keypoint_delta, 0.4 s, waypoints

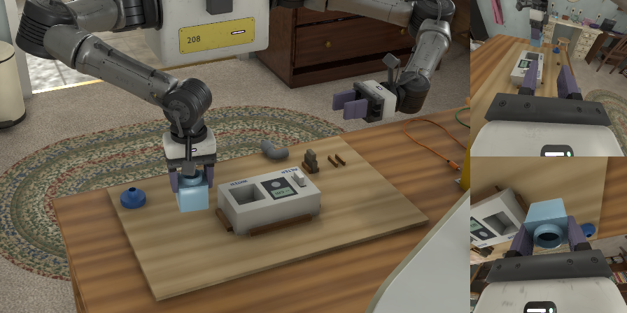R -90 752 1114, 0 100 0, -97 0 -23, 57. L 232 689 1307, -92 -1 -39, -39 0 92, 36. Base. Camera 883, 0 53 85, 100 0 0

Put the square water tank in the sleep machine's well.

R600494536492500508508499491 L500500500500499500500499500 B500500500
